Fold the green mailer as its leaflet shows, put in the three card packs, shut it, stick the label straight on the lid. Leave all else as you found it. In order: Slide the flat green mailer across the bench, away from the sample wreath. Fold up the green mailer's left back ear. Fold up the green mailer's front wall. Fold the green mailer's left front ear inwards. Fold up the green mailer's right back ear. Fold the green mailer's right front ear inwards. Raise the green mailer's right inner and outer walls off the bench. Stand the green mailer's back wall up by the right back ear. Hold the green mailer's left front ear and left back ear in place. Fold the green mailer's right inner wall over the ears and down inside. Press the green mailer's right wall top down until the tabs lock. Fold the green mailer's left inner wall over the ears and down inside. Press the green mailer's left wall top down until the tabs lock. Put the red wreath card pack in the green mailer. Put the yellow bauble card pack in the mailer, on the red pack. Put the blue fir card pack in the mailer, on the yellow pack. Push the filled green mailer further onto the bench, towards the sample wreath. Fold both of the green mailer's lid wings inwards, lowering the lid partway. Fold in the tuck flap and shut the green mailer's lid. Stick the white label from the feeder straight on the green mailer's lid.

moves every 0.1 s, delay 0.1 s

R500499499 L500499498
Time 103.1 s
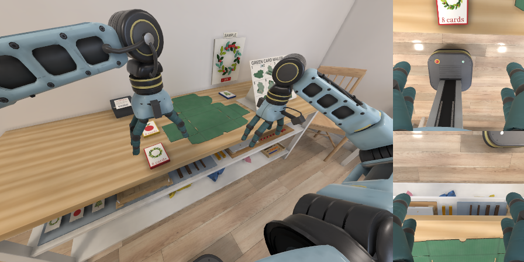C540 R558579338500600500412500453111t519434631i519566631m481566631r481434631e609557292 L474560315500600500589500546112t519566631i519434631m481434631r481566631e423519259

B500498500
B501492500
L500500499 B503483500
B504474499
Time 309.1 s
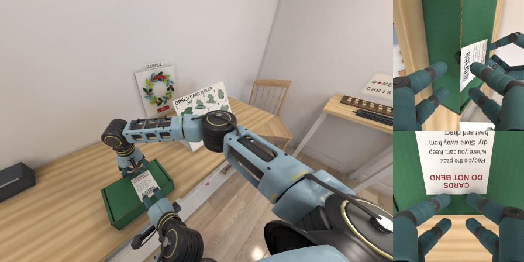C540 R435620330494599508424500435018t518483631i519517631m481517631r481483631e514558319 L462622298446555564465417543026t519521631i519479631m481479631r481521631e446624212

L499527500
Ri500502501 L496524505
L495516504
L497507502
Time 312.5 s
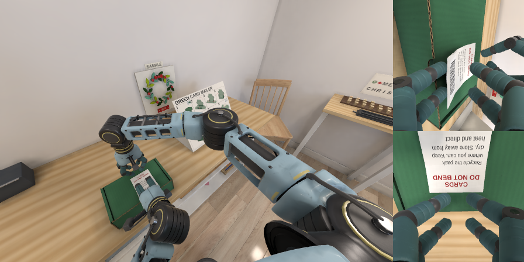C540 R435617330493599508424500435017t518483631i519517631m481517631r481483631e515556319 L454617307446556563463417542026t519521631i519479631m481478632r481521631e445623218

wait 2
L500499500
L499499501
L498499502
L497499503
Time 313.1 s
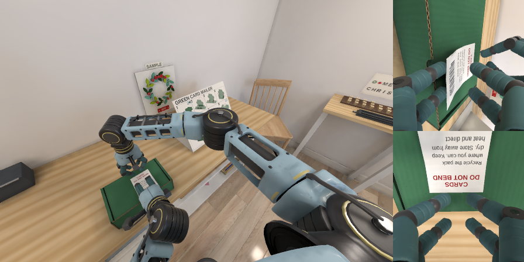C540 R435617330493599508424500435017t518483631i519517631m481517631r481483631e515556319 L454617308446556563463417542026t519521631i519479631m481478632r481521631e445623218

L497499503
L498499502
L498499502
L498499502
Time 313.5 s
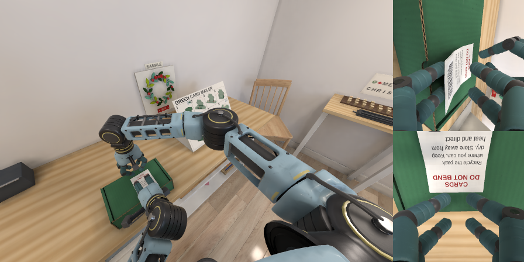C540 R435617330493599508424500435017t518483631i519517631m481517631r481483631e515556319 L452617309446556563463417542026t519521631i519479631m481478632r481521631e444623219

hold
L499499500
hold
hold
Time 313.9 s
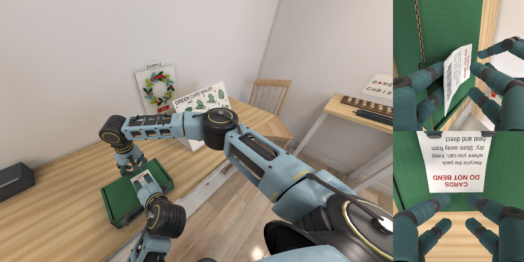C540 R435617330493599508424500435017t518483631i519517631m481517631r481483631e515556319 L452617309446556563463417542026t519521631i519479631m481478632r481521631e444623219

hold
R496501504 L501500498t500495500i500505500m500506499r500495500
R492503509 L502500498
R489504511 Lt500495500i500505500m500506500r500495500
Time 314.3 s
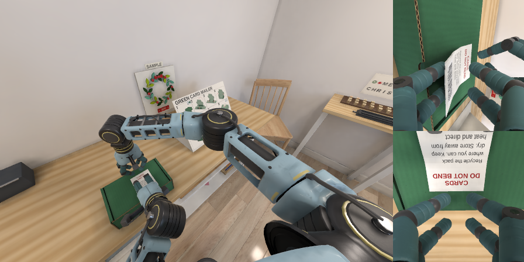C540 R434617331493599508424500435017t518483631i519517631m481517631r481483631e515557319 L452617309446556563463417542021t519519631i519481631m481481631r481519631e444623219

R489504511 Lt500495500i500505500m500505500r500495500
R492505508 Lt500495500i500505500m500505500r500495500
R496506505 Lt500495500i500505500m500505500r500495500
R499506502 Lt500495500i500505500m500505500r500495500
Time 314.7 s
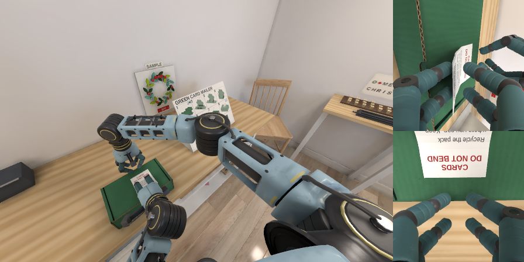C540 R431619335493599508424500435017t518483631i519517631m481517631r481483631e510558316 L452617309446556563463417542009t519512631i519487631m481487631r481513631e444623219

R500504500 Lt500495500i500505500m500505500r500495500
R500502499 Lt500495500i500505500m500505500r500495500
R500502499 Lt500495500i500505500m500505500r500495500
Lt500497498i500505498m500505498r500496498
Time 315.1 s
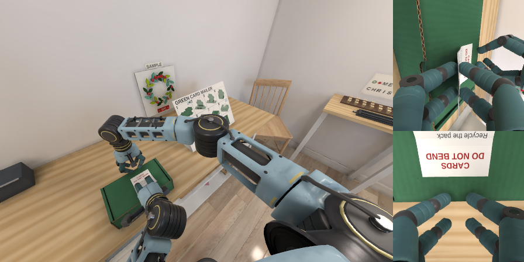C540 R430620335493599508424500435017t518483631i519517631m481517631r481483631e509559315 L452617309446556563463417542000t519507631i519492631m481492631r481508631e444623219

Rt500499500 Lt500490494i500516491m500516491r500485491
Lt500483490i500526483m500526484r500475484
L500499499t500481489i500528481m500528481r500472482
R501502499 Lm500527482
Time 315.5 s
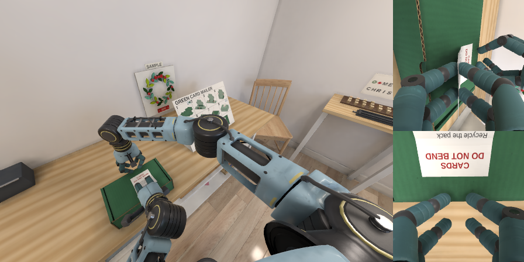C540 R430620335494599508424500435017t518483631i519517631m481517631r481483631e509559315 L452617309446556563463417542000t519505630i519494630m481495630r481506630e444623219

Lr500474483
hold
hold
L500497499
Ri500501501 L500495500
